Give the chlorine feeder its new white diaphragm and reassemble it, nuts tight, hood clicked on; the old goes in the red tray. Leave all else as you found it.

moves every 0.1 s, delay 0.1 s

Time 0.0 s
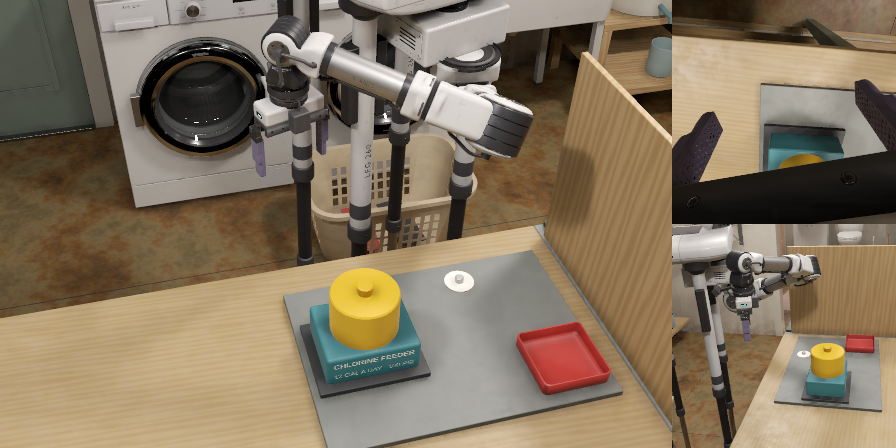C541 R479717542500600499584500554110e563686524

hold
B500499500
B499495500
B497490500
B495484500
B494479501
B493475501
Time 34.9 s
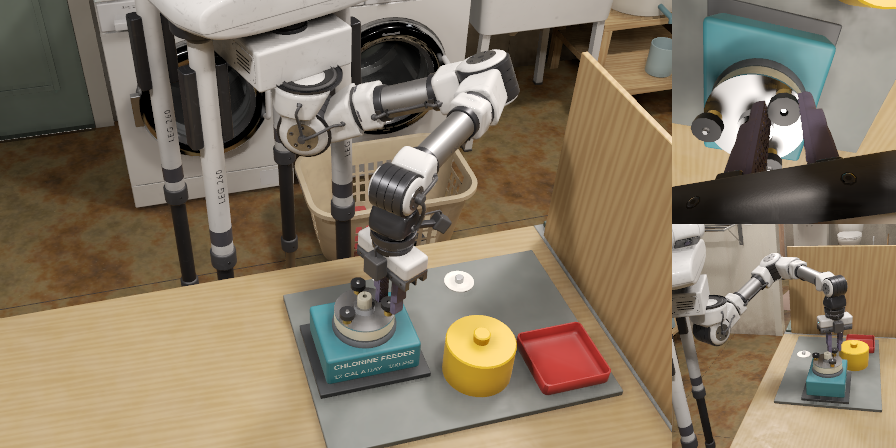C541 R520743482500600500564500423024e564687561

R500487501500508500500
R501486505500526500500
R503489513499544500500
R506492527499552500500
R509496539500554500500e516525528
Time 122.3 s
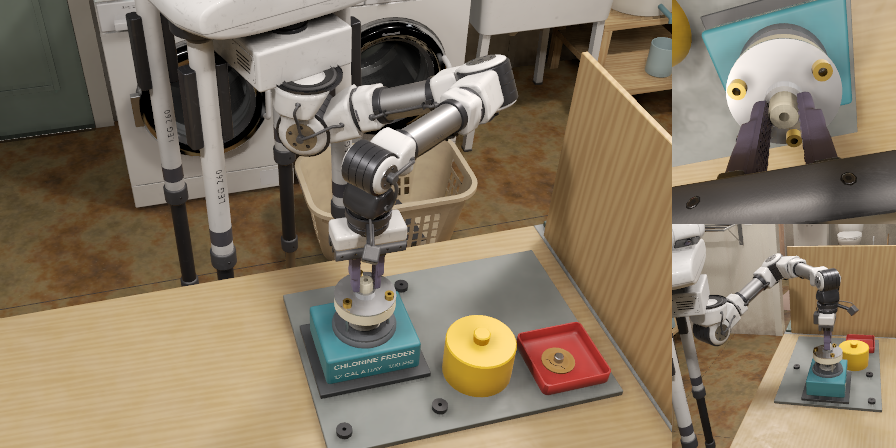C541 R510735485500600500403500474023e563687558

R500503501
R500504500
R499504500
R499504500
R500504500
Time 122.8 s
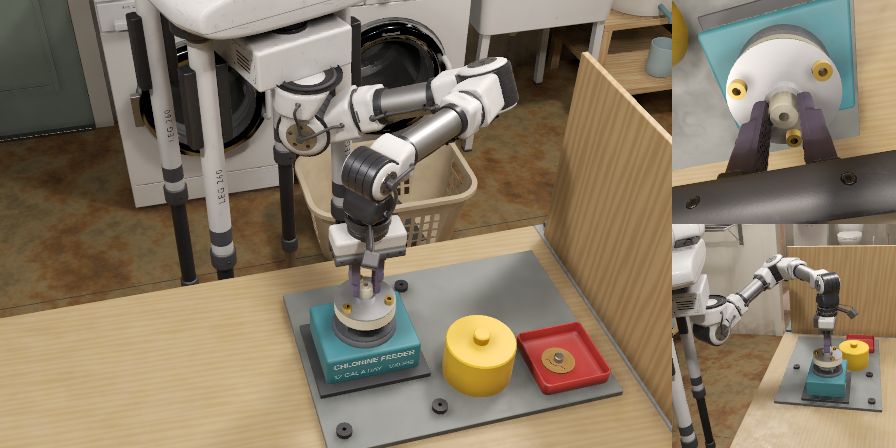C541 R510738485500600500403500474023e563688558

R500504500
R500504500
R500503500
R500503501
R500504501
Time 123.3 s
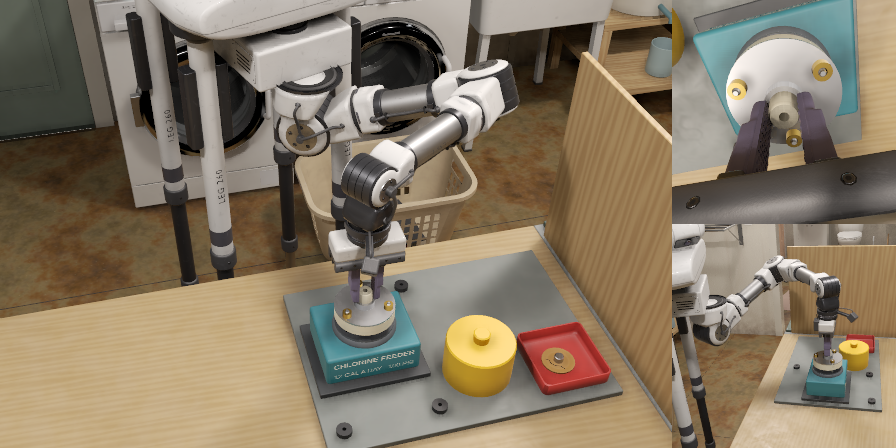C541 R510741485500600500403500474023e563689558

R500504500
R500504500
R500504500
R500503500
R500503500
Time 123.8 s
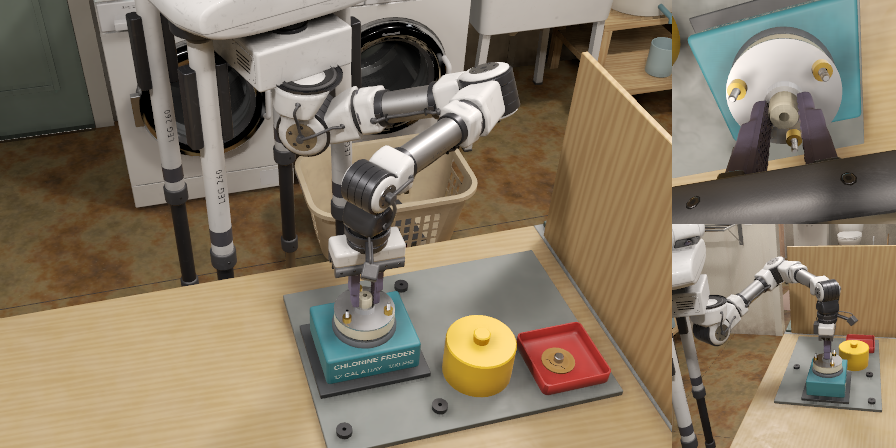C541 R510744485500600500403500474023e564691557

R500504500
R500499500
hold
hold
hold
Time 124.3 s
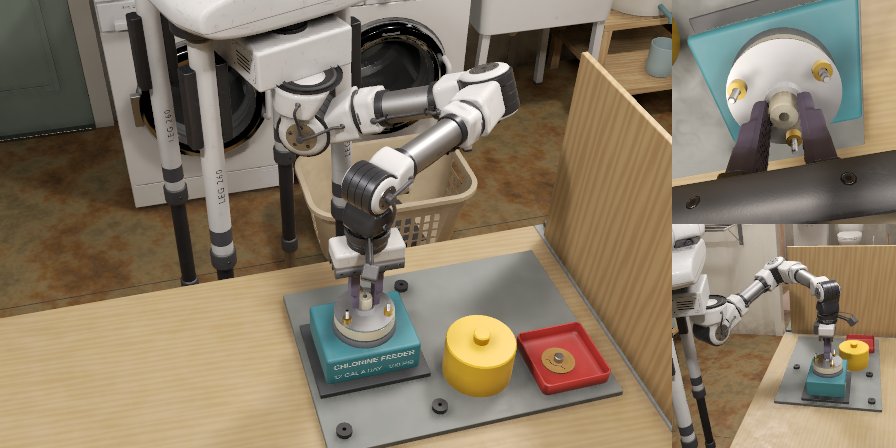C541 R510744485500600500403500474023e564691557

hold
hold
R500500500500500500513
hold
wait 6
R500490500500495500500e501504498
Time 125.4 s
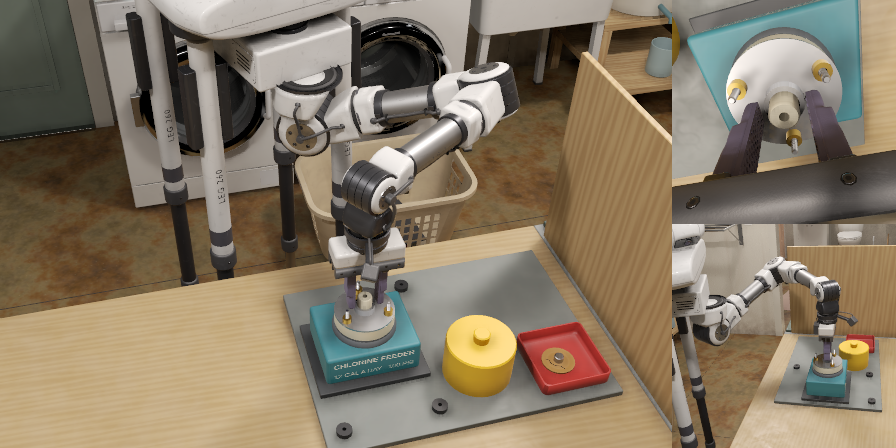C541 R510744485500600500403500474036e564691557

R501481501500490500497e501505498
R503483506501486500500e502500505
R507490514501484500500
R513495526500483500500
R518499537500483500500
